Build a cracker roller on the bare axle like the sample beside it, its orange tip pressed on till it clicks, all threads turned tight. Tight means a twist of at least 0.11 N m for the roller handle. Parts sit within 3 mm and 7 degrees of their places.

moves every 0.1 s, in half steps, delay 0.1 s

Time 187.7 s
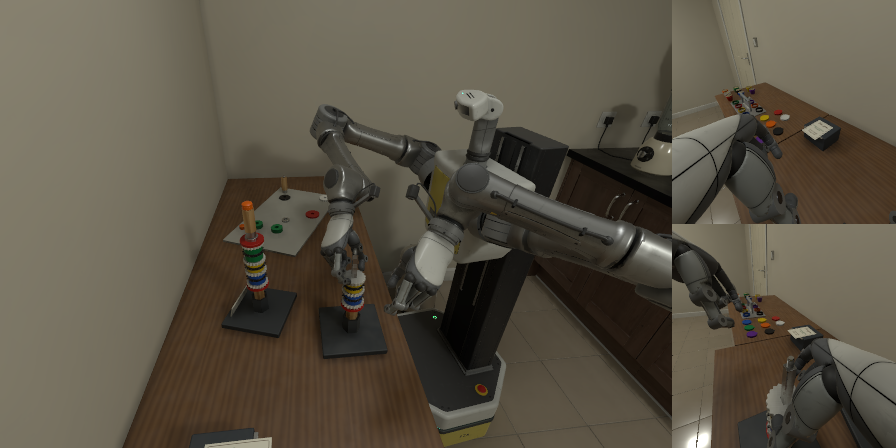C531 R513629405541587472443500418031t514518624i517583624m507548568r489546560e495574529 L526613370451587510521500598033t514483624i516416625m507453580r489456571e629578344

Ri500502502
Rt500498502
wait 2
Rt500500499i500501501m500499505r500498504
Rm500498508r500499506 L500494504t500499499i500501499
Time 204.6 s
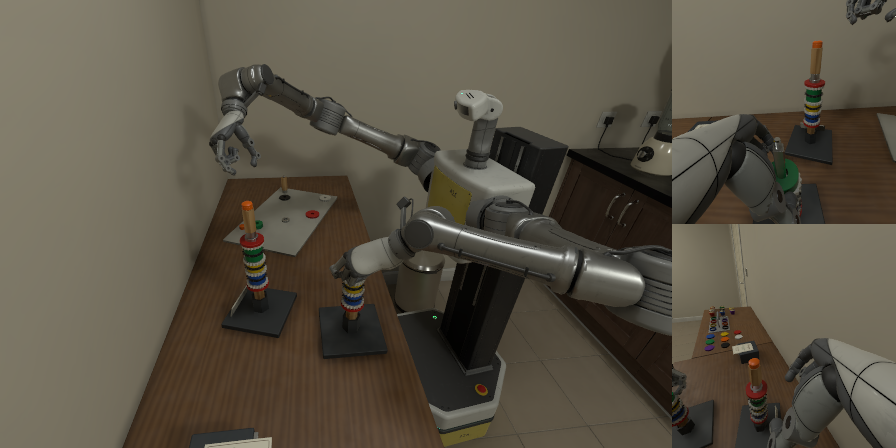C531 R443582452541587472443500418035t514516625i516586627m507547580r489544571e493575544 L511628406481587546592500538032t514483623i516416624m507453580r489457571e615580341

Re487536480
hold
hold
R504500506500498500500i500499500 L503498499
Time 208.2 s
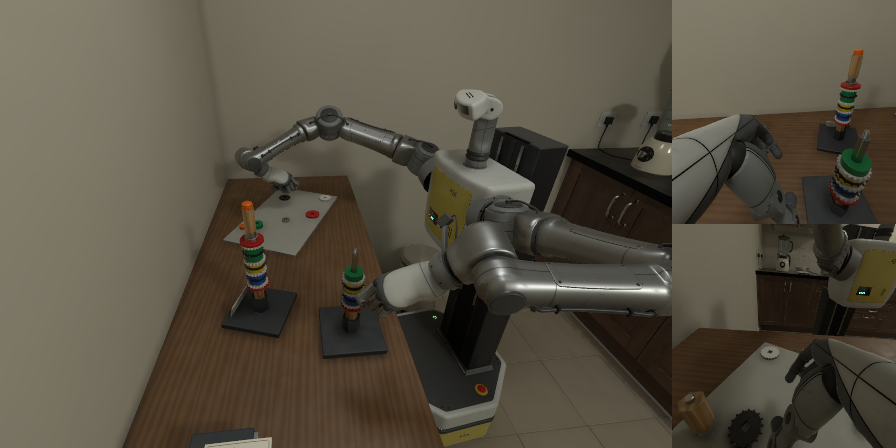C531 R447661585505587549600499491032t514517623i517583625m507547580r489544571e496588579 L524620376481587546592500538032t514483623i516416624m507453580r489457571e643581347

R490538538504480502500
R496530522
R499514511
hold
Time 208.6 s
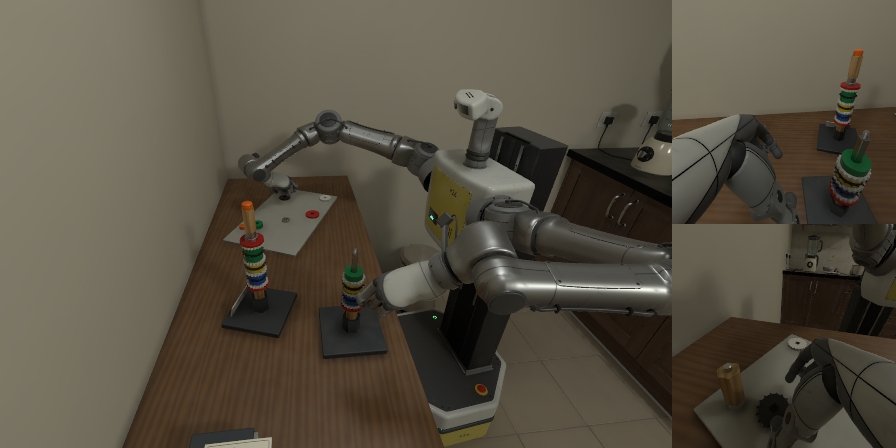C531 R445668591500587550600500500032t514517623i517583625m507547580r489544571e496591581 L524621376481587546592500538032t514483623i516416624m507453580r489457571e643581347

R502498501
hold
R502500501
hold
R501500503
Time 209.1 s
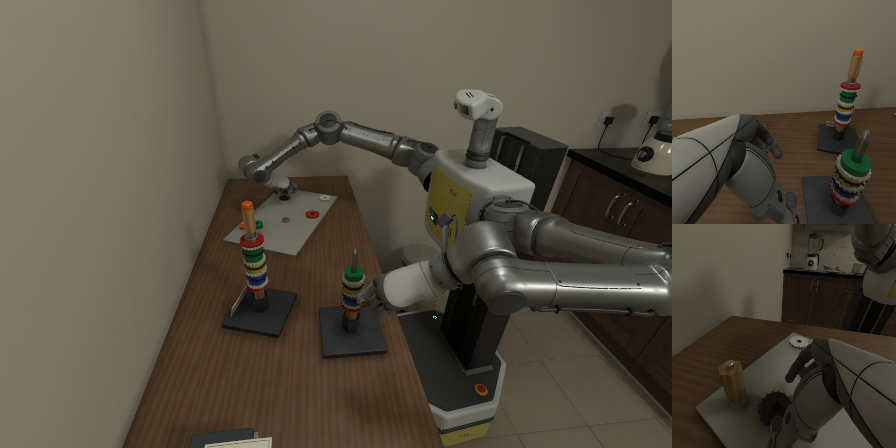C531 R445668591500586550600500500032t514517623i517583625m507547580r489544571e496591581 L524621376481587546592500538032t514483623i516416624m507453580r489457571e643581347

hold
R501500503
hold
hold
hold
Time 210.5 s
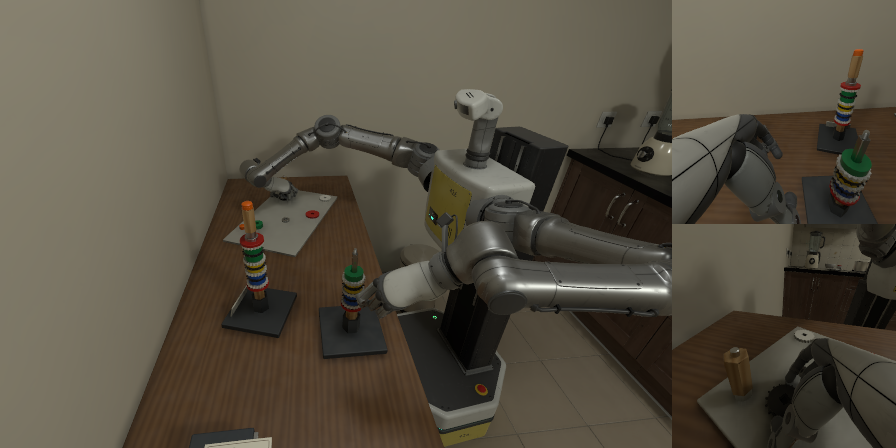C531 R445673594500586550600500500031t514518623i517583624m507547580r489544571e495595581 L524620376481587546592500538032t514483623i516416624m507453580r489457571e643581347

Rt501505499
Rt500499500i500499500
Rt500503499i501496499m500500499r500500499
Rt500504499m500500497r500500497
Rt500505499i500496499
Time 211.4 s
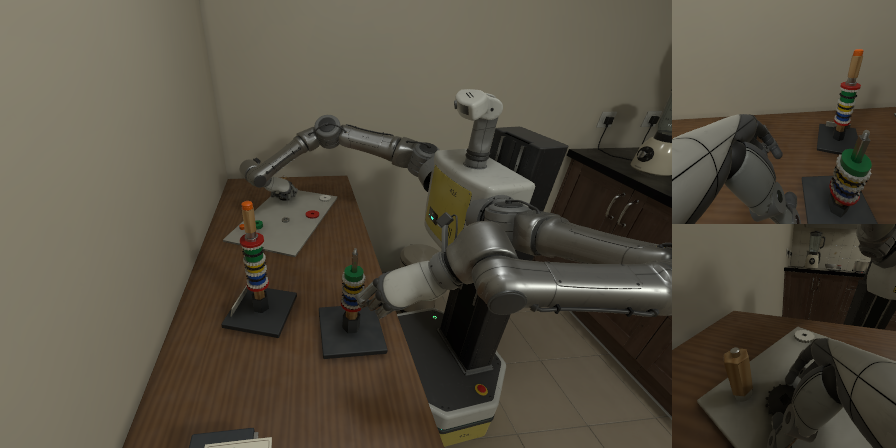C531 R445673594500586550600500500027t515521622i517580623m507547575r489544566e495595581 L524620376481587546592500538032t514483623i516416624m507453580r489457571e643581347

Rt500509499i501491498m500500497r500501498
Rt500510498i501490497r500501498
R502498501t501511498i502489497m500501498r500500498
R502494501t501512498i502488497m500501498r500500498
R502486501t501513497i502487496m500501498
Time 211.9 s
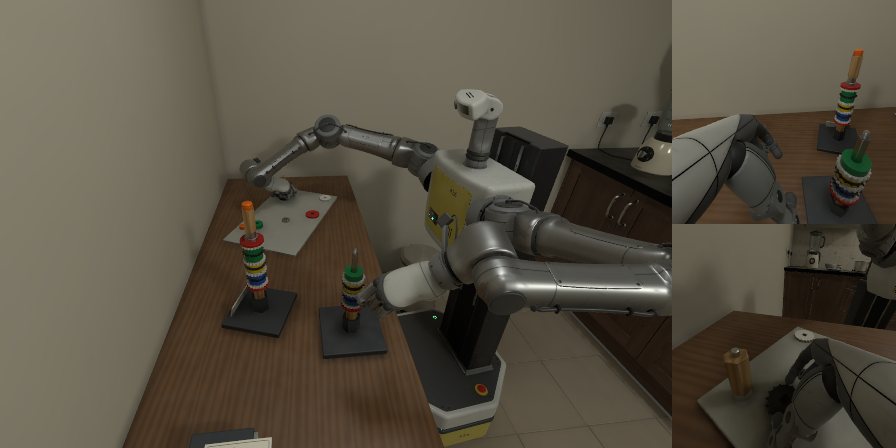C531 R444673594500587550600500500027t515521622i517580623m507548572r489545564e495595581 L524621376481587546592500538032t514483623i516416624m507453580r489457571e643581347

R504478502t501514497i502486496m500500498r500501498
R504468502t501514497m500500498e503480495
R502464501t501515496i502485495r500501498
R502474501t501515496
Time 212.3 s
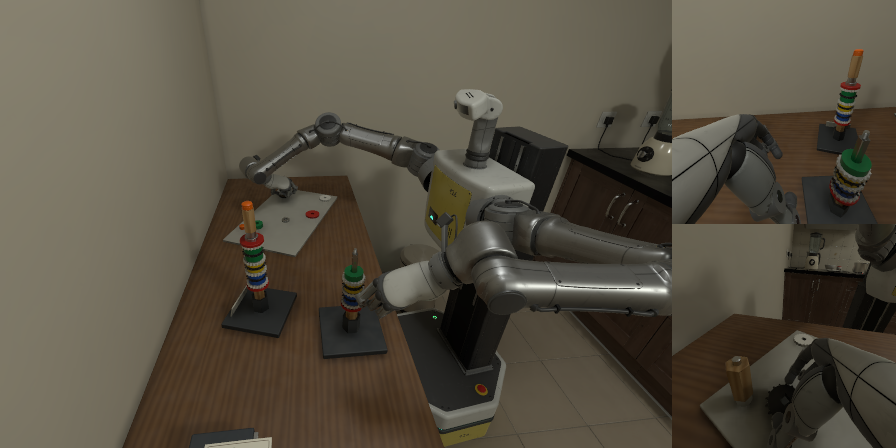C531 R445668594500586550600500500027t515521623i517580624m507548569r489546562e496591581 L524620376481587546592500538032t514483623i516416624m507453580r489457571e643581347

R501490503t501515496m500500499
R501498503t501515497
Rt501515497
R504496497t501515497
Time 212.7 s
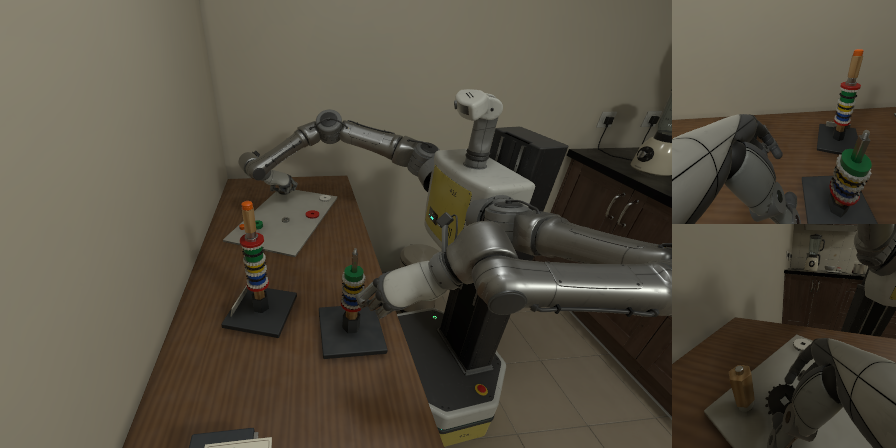C531 R444666594500587550600500500027t515521623i517580624m507548568r489547560e496591581 L524620376481587546592500538032t514483623i516416624m507453580r489457571e643581347

R510482485500504500500t501515496
R518468469500512500500t501515496
R525460445500524500500t501515496
R533462425498532499500t501515496e496478476
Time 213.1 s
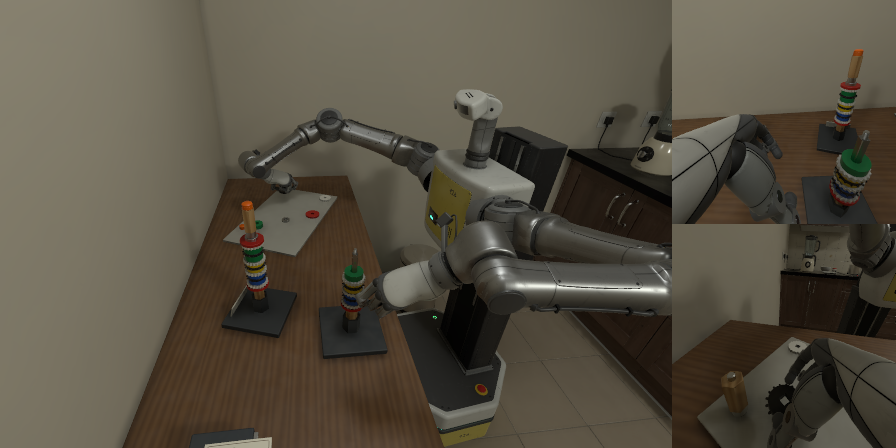C531 R448660587504586550600500491027t515521623i517580624m507548568r489547560e497587581 L524620376481587546592500538032t514483623i516416624m507453580r489457571e643581347

R538466414498536499500t501515496e499474475
R540470410500538500500t501515496
R540474410500540500500t501515497
R541478409498540499500t501515497e500482482
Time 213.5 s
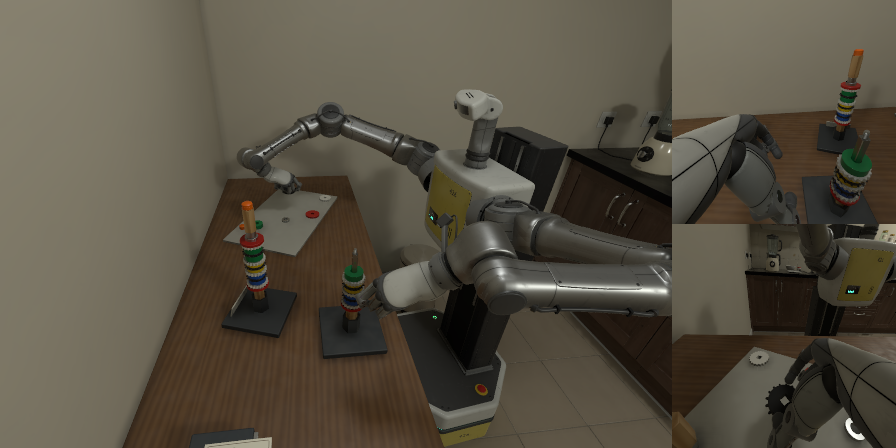C531 R455655570515586548595501469027t515521622i517580624m507548568r489547560e497582578 L524621376481587546592500538032t514483623i516416624m507453580r489457571e643581347

R541480411498538499500t501515496e501480485
R541480411498538499500t501515496e502480487
R541480411498540499500t501515496e503480490
R542480409498540499500t501515496e506478492
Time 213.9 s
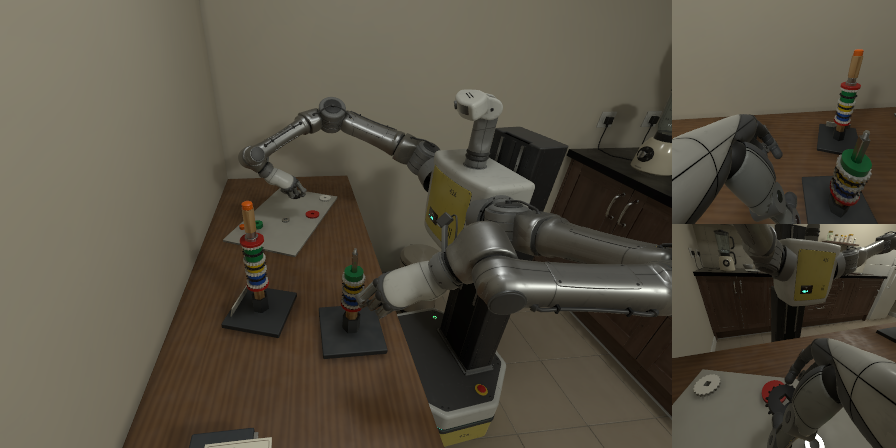C531 R464651551527586542583501444027t515521623i517580624m507548568r489547560e498576575 L524621376481587546592500538032t514483623i516416624m507453580r489457571e643581347

R542482409498538499500t501515496e505488503
R540482410498538499500t501515496e505506521
R541484411498540499500t501515497e504520533
R541484413497540501500t501515497e505524536
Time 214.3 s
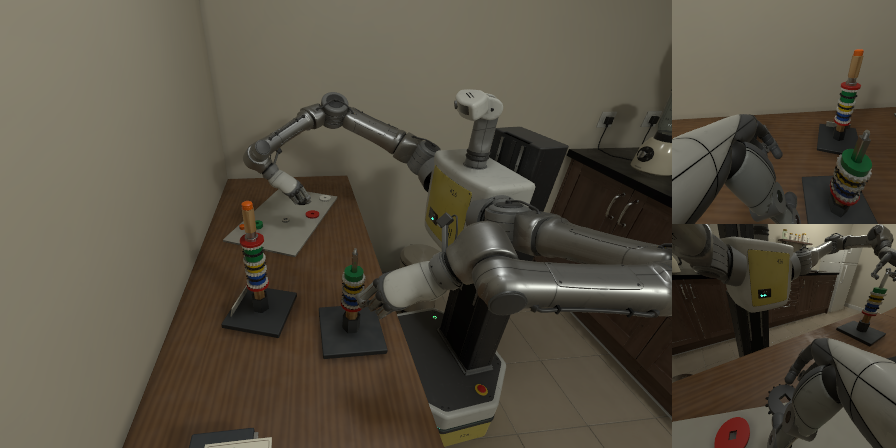C531 R472647531538586534565501424027t515521622i517580624m507548568r489547560e500575579 L524621376481587546592500538032t514483623i516416624m507453580r489457571e643581347

R541482411497540501500t501515496e504528533
R541482411496540500500t501515496e503530530
R542484416496538500500t501515496e500532527
R538484423498536499500t501515496e499534524
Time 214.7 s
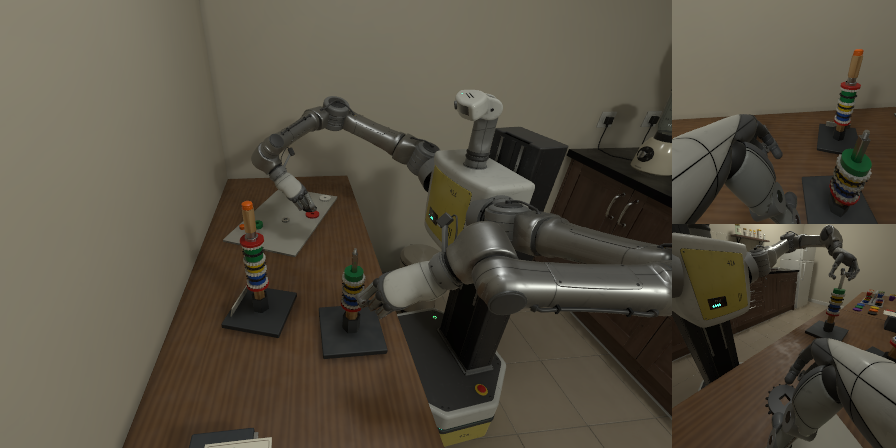C531 R481643511545586522541501409027t515521623i517580624m507548568r489547560e501580585 L524621376481587546592500538032t514483623i516416624m507453580r489457571e643581347

R531486437498528499500t501515496e498530517
R522490455497522501500t501515496
R514496476t501515497
R505498494t501515497
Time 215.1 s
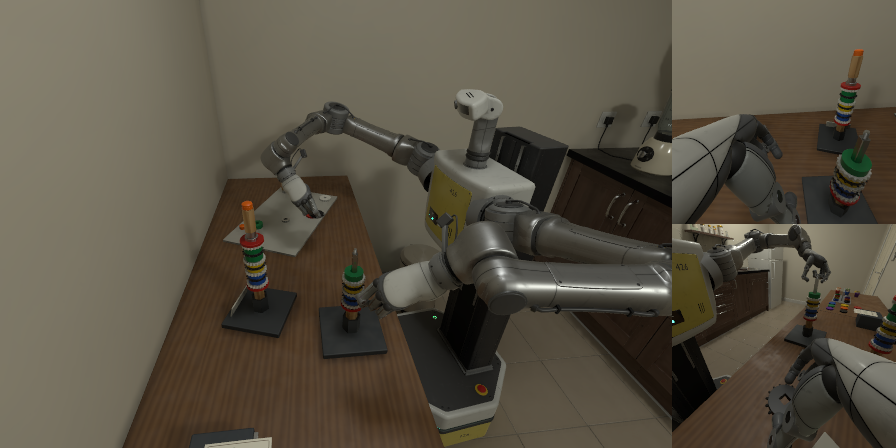C531 R487641499548587513524501403027t515521622i517580624m507548568r489547560e501583587 L524621376481587546592500538032t514483623i516416624m507453580r489457571e643581347

Rt501515496
R501500503498502499500t501515496i502485496
Rt501515496
Rt501515496
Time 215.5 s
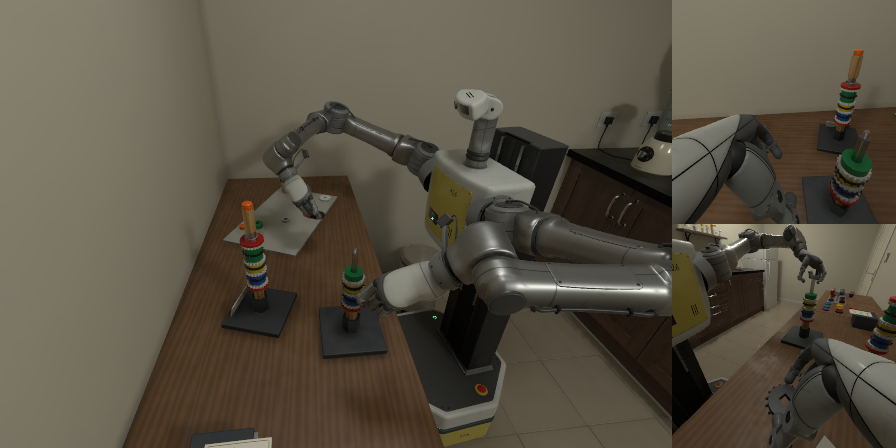C531 R487641498549586512523500403027t515521623i517580624m507548568r489547560e501583588 L524621376481587546592500538032t514483623i516416624m507453580r489457571e643581347

Rt501515496i502485495
Rt501515496e492530503
Rt501515496e491558513
Rt500515497e489570513
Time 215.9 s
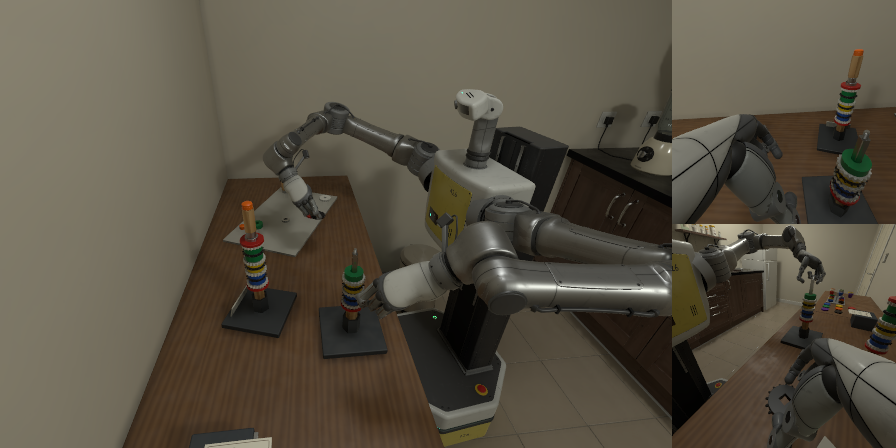C531 R487641498549586512523500403027t515521622i517580624m507548568r489547560e500589589 L524621376481587546592500538032t514483623i516416624m507453580r489457571e643581347

Rt500515497e489574508
Rt500515496e489578504
Rt500515496e491576500
Rt500515496e491576491
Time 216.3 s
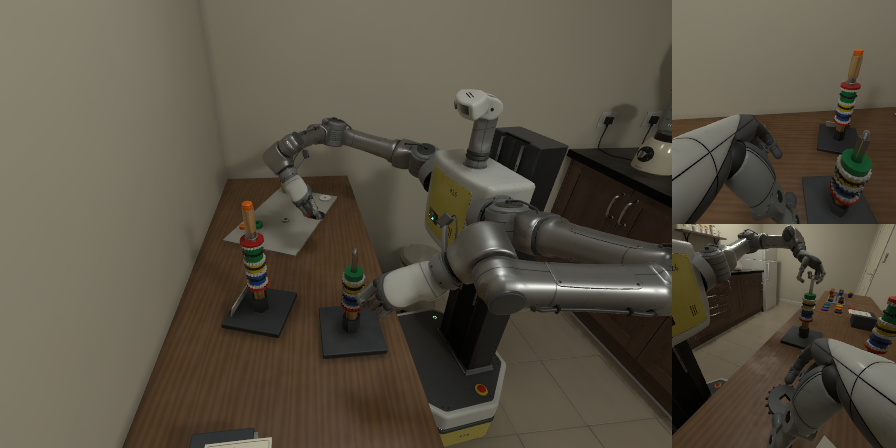C531 R487641498549587512523500403027t515521623i517580624m507548568r489547560e498604591 L524620376481587546592500538032t514483623i516416624m507453580r489457571e643581347

Rt500515496e491578487
R502498501t500515496e492600480 Le494500499
Rt500515496e491612478
Rt500515496
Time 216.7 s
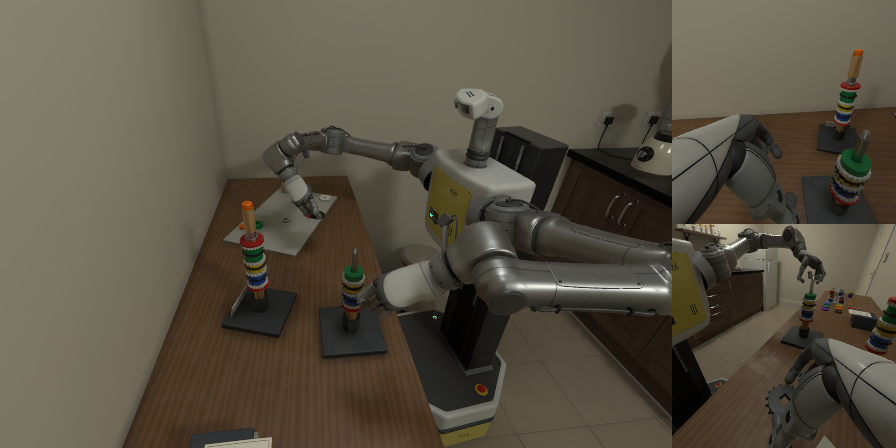C531 R487641498549587512523500403027t515521622i517580624m507548568r489547560e497619589 L524621376481587546592500538032t514483623i516416624m507453580r489457571e643581347

Rt500515496
R504498502500498500500t500515497
Rt500515497
R503496499500500500500t500515496
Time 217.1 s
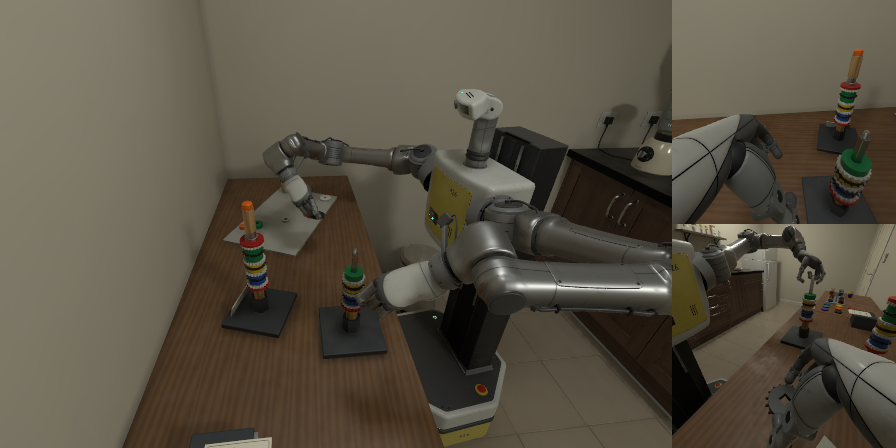C531 R487641498549587512524500403027t515521623i517580624m507548568r489547560e497619589 L524620376481587546592500538032t514483623i516416624m507453580r489457571e643581347

R506488483500508500500t500515496
R510478461500518500500t500515496
R516464436500526500500t500515496
R521456421499532502500t500515496
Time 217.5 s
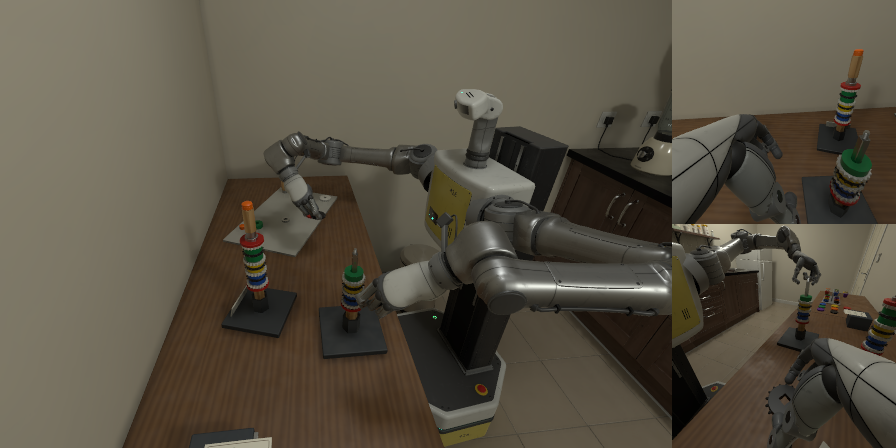C531 R489637490550586507513501401027t515521623i517580624m507548568r489547560e496617586 L524620376481587546592500538032t514483623i516416624m507453580r489457571e643581347

R523452413499536502500t500515496
R523452413498538499500t500515496
R523452413498538499500t500515496
R523452413497538501500t500515497e488454465
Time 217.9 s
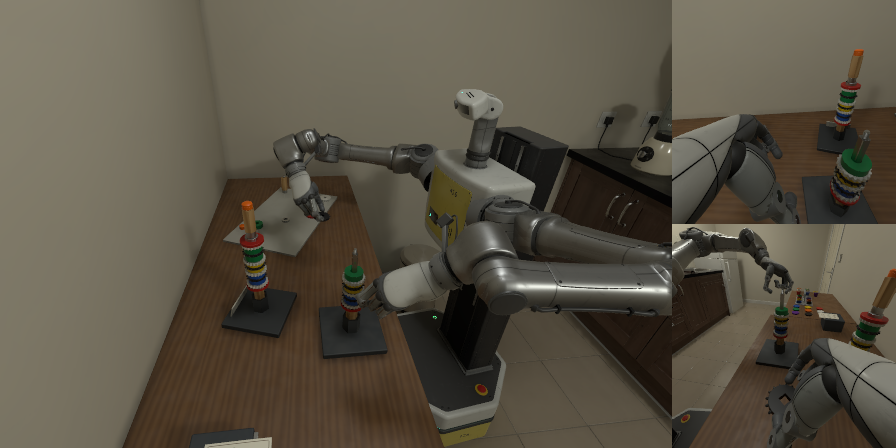C531 R493628473550586496490501401027t515521622i517580624m507548568r489547560e493611579 L524621376481587546592500538032t514483623i516416624m507453580r489457571e643581347

R524454411497538501500t500515497e488454461
R525454412499538502500t500515496
R524454411499538502500t500515496
R525456412497538501500t500515496
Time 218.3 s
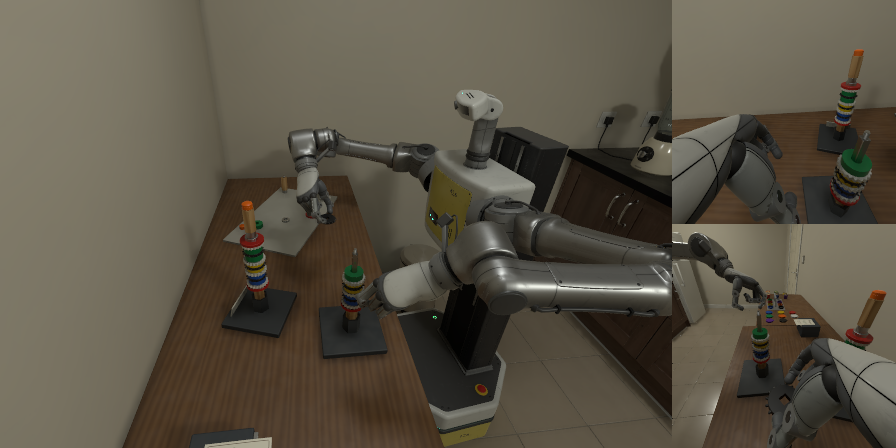C531 R497619453547587483464502407027t515521623i517580624m507548568r489547560e490600569 L524620376481587546592500538032t514483623i516416624m507453580r489457571e643581347

R524456411497538501500t500515496
R524458410497538501500t500515496
R525460408497538501500t500515496
R524466410499536502500t500515496
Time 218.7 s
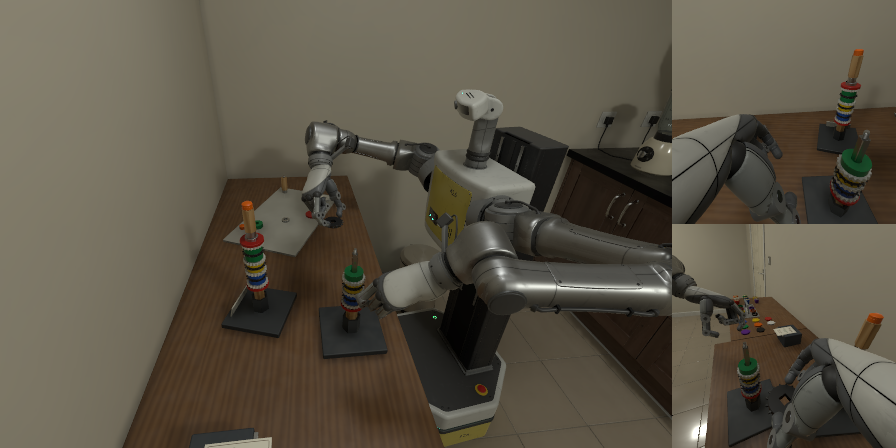C531 R501610433541586471440501420027t515521623i517580624m507548568r489547560e489591553 L524621376481587546592500538032t514483623i516416624m507453580r489457571e643581347

R524474416499534502500t500515496
R521484426499528502500t500515496
R515494447499518502500t500515497
R510502467t500515497
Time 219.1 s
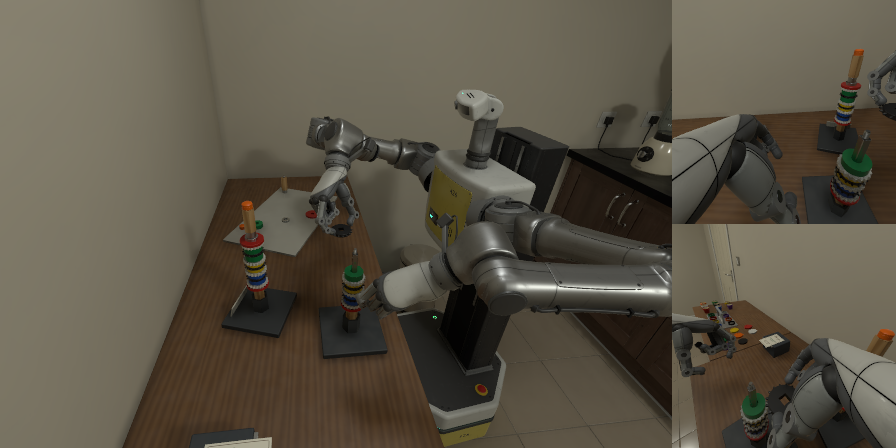C531 R506606415533587463424501435027t515521623i517580624m507548568r489547560e491584536 L524621376481587546592500538032t514483623i516416624m507453580r489457571e642581347

R504504487t500515496
R504500497497500501500t500515496
Rt500515496
Rt500515496
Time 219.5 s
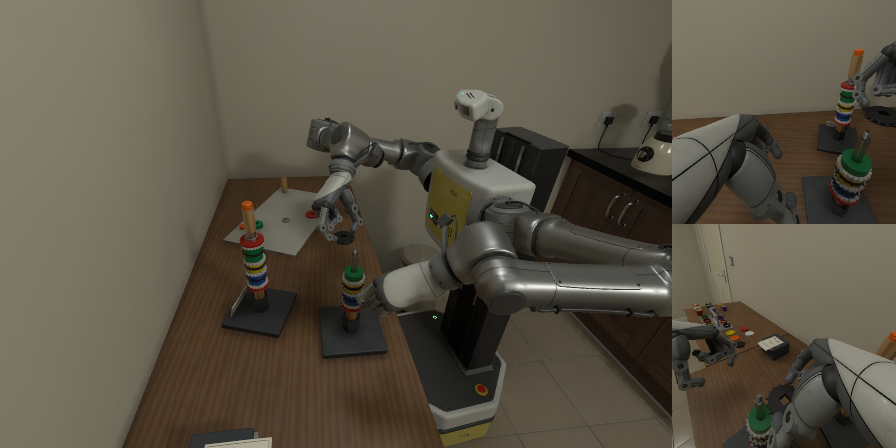C531 R506606412532587462423500436027t515521623i517580624m507548568r489547560e491585534 L524621376481587546592500538032t514483623i516416624m507453580r489457571e642581347

Rt500515496
Rt500515496
Rt500515496
R500496504t500515496
Rt500514496
Rt500514496
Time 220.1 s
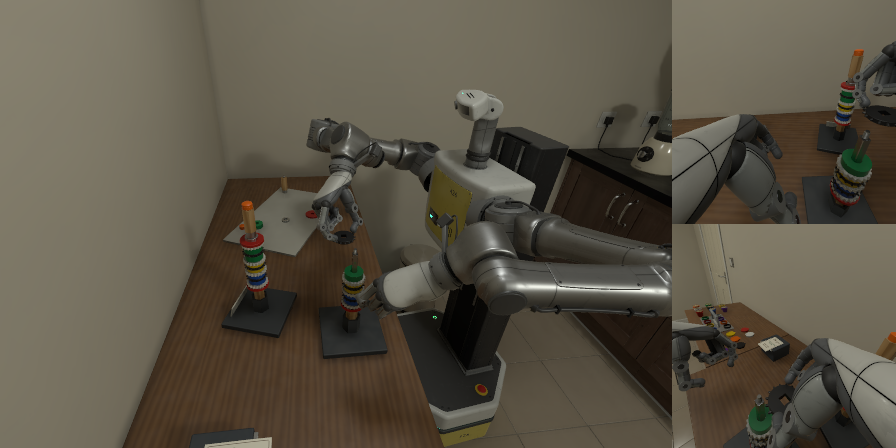C531 R506606412532587462423500436027t515521622i517580624m507548568r489547560e491585534 L524621376481587546592500538032t514483623i516416624m507453580r489457571e643581347

Rt500515497
Rt500515497
R507498495t500515497
R517498484t500515496
R527500473t500515496e507490468
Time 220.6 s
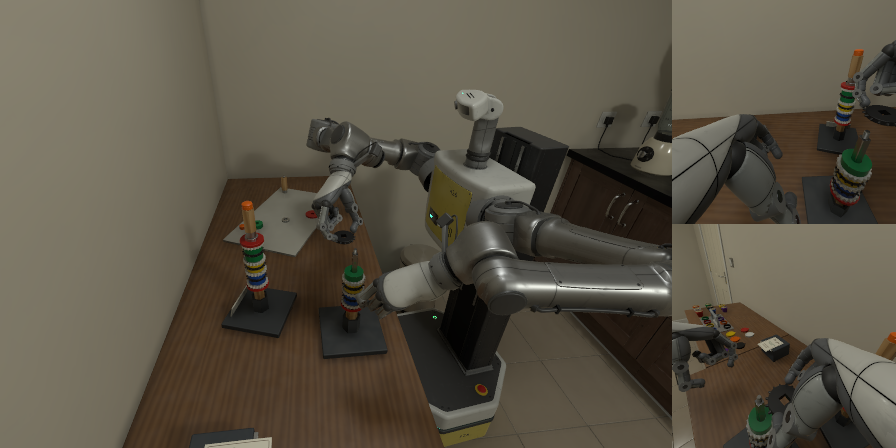C531 R507606411532587462423500436027t515521623i517580624m507548568r489547560e491585532 L524621376481587546592500538032t514483623i516416624m507453580r489457571e643581347

R531500469t500515496
R526500475t500515496
R518500486t500515496
R508502497t500515496
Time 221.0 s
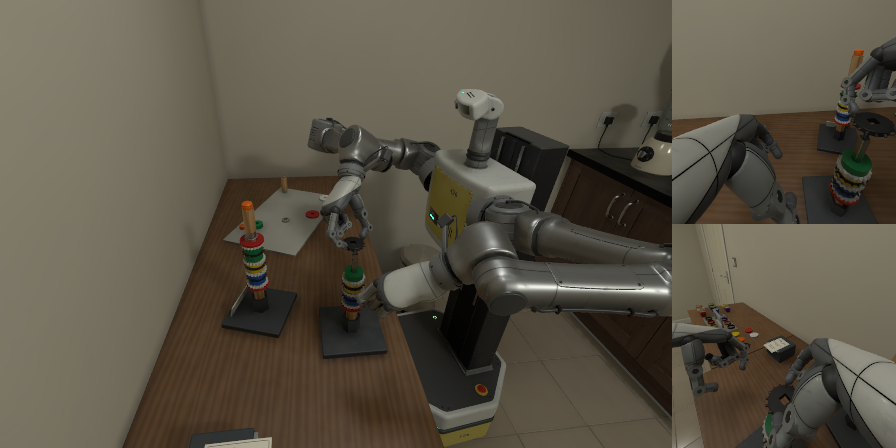C531 R512607405532587462423500436027t515521623i517580624m507548568r489547560e493583526 L524621376481587546592500538032t514483623i516416624m507453580r489457571e642581347

R504504502t500515496
R501510503t500515497
R502514501t500514497
R504518502t500515496
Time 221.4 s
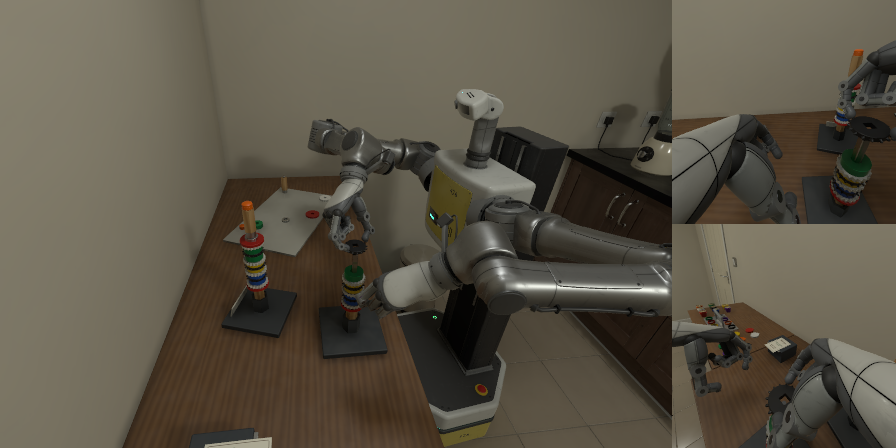C531 R513608405532587462423500436027t515521623i517580624m507548568r489547560e492585526 L524621376481587546592500538032t514483623i516416624m507453580r489457571e642581347

R503518504t500515496
R501522503t500515496
R501528503t500515496
R501536503t499515496
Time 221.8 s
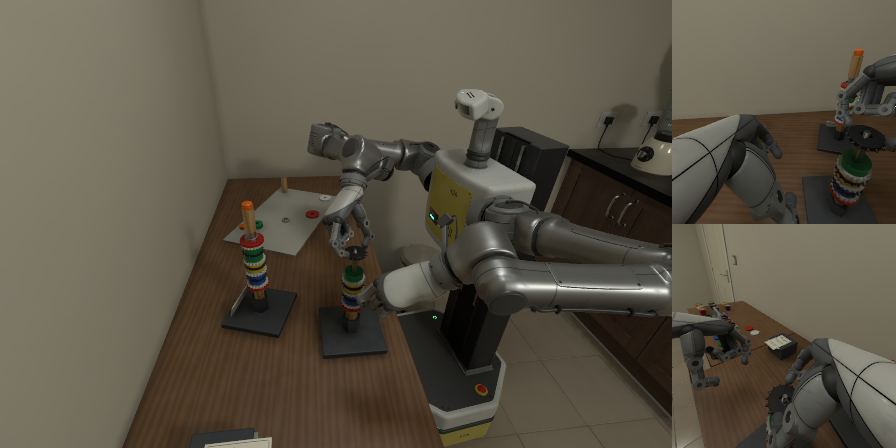C531 R513613405532587462423500436027t515521623i517580624m507548568r489547560e492588526 L524621376481587546592500538032t514483623i516416624m507453580r489457571e642581347

R501546503t499515496
R503544504t499515497
R503530504t499515497
R501514503t500507499i501492498
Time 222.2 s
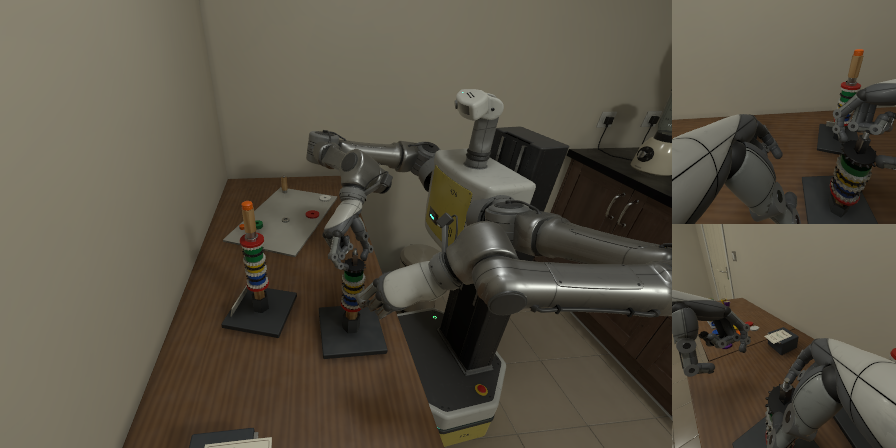C531 R513622405532587462423500436027t515521623i517580624m507548568r489547560e490595526 L524621376481587546592500538032t514483623i516416624m507453580r489457571e642581347

Rt500500499i500501500
Rt500499500
hold
Rt500498500i500502500
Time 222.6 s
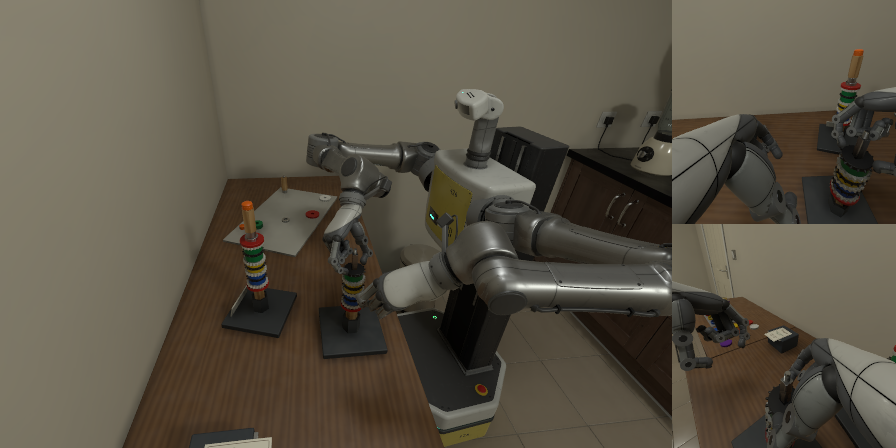C531 R513624405532587462423500436028t515520623i517581624m507548568r489547560e490595526 L524621376481587546592500538032t514483623i516416624m507453580r489457571e643581347

Rt500498500
Rt499496502i499504502m500500501r500500501
Rm500499506r500498505
Rr500497507
Rm500500507r500498507
Rm500500506r500499505
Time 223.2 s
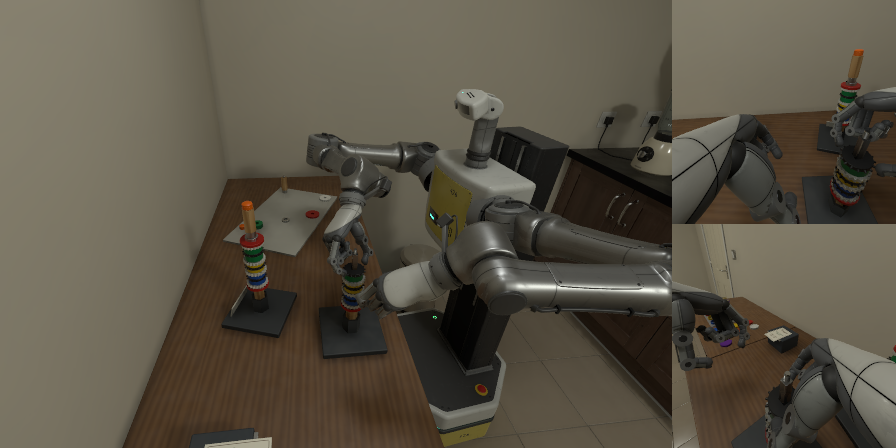C531 R513624405532587462423500436033t514516625i516585626m507547574r489544566e490595526 L524621376481587546592500538032t514483623i516416624m507453580r489457571e642581347

Rt500500499m500500505r500500504
R497496510m500500503
R488492521m500500502
R475492537e495492538
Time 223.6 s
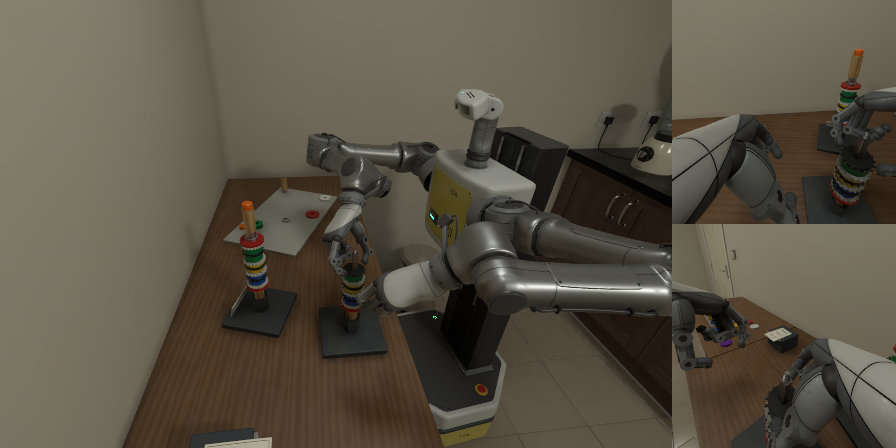C531 R512623406532587462423500436033t514517624i516585626m507547579r489544571e490595528 L524621376481587546592500538032t514483623i516416624m507453580r489457571e642581347

R461492557500502500500
R450496574500508500500t500501501i501499500
R445506584500514500500t500506500i501494499m500500498r500500499
R442514590500518500500t500501501i500499500m499500500r500499500
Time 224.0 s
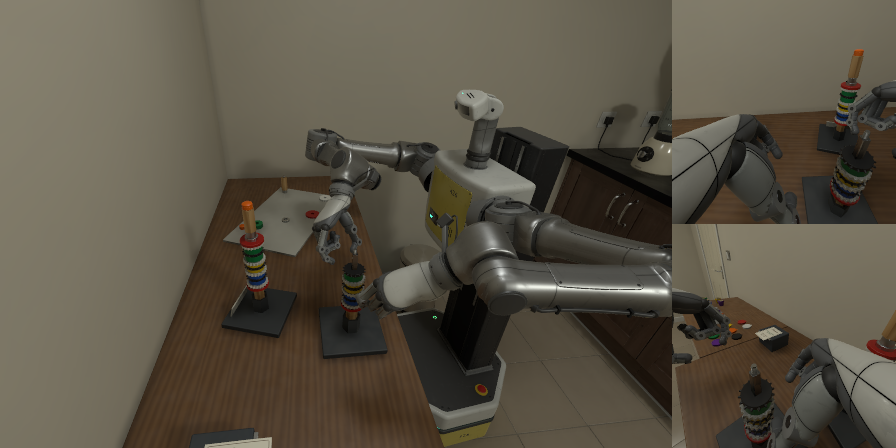C531 R501623420530587460420500440031t514518624i517583626m507547580r489544571e488595543 L524620376481587546592500538032t514483623i516416624m507453580r489457571e642581347

R444518591500520500500t500506500i500494499m500500498r500500499
R444520591502520501500t500509498i501491497m500500496r500500497e505512585
R445522589502520501500t501512498i502488497e509510587
R447522590500520500500t500496498i500505499m500500503r500500502
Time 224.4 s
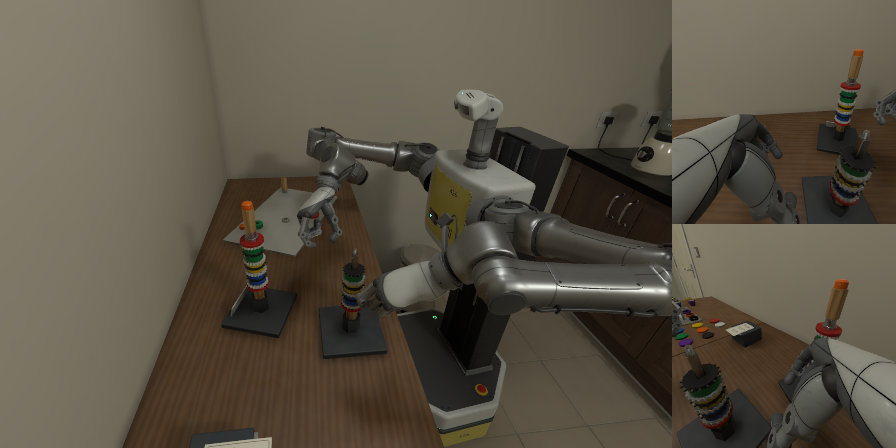C531 R490627437524587456413500451019t515526623i517575624m507547577r489544569e489599562 L524621376481587546592500538032t514483623i516416624m507453580r489457571e643581347

R447524590501518498500t499490500i499511501r500500503
R446526592503518499500
R445526589502520501500i499504501
R447526590500520500500e527514571
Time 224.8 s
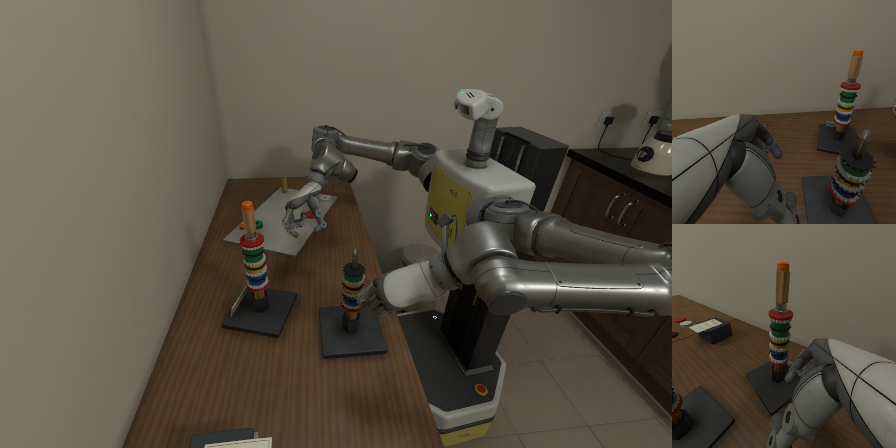C531 R478632456518587453407500464031t514518623i517583624m507547580r489544571e493603580 L524621376481587546592500538032t514483623i516416624m507453580r489457571e643581347

R447526590500520500500e530512570
R447526590500520500500e533510570
R448528588502520501500
R448528588502520501500
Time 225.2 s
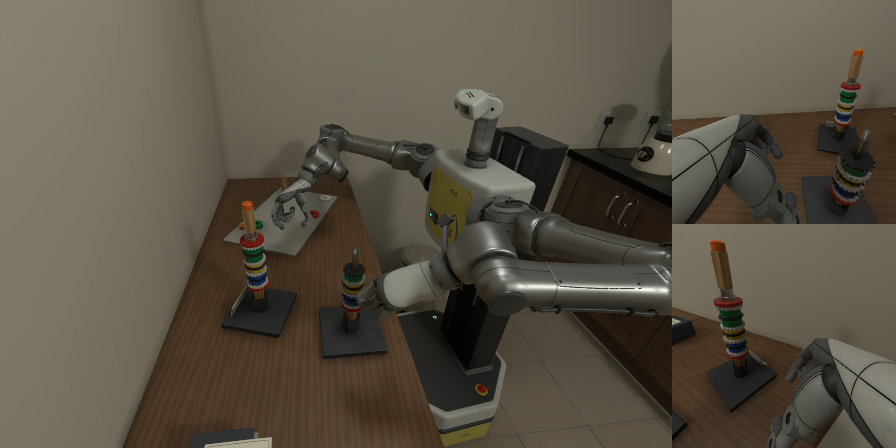C531 R466638474511586451402500478032t514518623i516584624m507547581r489544571e500605595 L524621376481587546592500538032t514483623i516416624m507453580r489457571e643581347

R445526589500520500500
R445528589500520500500
R448530588500520500500e533508545
R448532588502520501500e532504540
